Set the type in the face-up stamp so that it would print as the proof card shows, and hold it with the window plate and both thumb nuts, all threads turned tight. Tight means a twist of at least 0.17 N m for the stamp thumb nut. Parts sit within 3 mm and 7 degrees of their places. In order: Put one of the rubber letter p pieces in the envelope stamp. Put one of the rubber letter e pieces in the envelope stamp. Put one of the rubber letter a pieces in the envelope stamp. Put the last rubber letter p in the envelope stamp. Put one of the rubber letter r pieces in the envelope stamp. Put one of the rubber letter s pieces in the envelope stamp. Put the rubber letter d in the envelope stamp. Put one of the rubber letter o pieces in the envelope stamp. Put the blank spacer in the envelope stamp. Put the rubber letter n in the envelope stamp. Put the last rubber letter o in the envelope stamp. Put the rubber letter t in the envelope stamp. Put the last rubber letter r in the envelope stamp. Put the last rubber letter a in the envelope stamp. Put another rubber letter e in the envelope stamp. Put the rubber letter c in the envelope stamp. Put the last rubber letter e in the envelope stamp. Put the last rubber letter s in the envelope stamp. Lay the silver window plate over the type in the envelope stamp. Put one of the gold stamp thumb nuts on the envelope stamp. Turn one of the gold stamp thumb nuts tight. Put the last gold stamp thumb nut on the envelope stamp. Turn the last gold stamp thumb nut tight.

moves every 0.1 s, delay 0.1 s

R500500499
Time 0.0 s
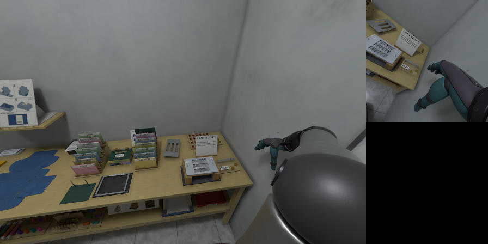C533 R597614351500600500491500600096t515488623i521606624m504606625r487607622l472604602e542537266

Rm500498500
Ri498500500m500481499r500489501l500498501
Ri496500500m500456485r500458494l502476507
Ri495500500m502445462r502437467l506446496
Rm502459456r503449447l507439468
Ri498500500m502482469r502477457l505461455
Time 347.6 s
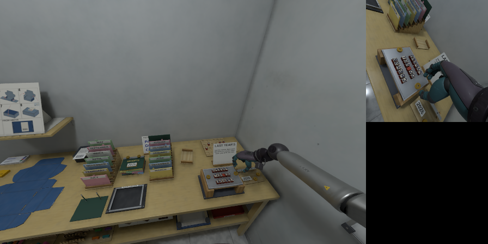C533 R583647364500600501433499574039t515520625i524574625m506574626r490540566l478539560e614581258

R501471490l501500500e496494489
Re498497495
hold
R499498499
hold
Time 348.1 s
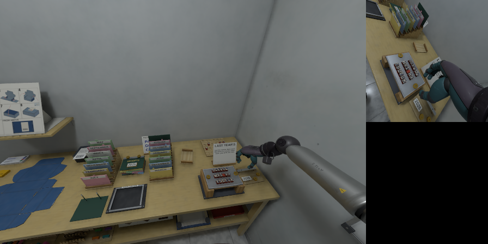C533 R584638361500600500433500574039t515520625i524574625m506574626r490541566l479539560e613580255

hold
hold
hold
hold
hold
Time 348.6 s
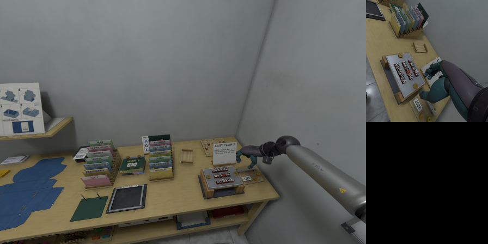C533 R584638361500600500433500574039t515520625i524574625m506574626r490541566l479539560e613580255

hold
hold
hold
hold
hold
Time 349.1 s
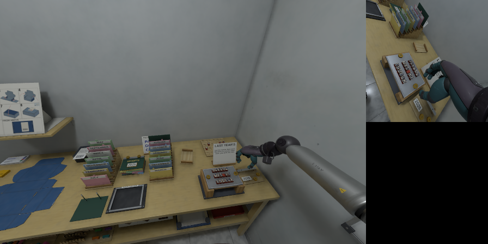C533 R584638361500600500433500574039t515520625i524574625m506574626r490541566l479539560e613580255

done
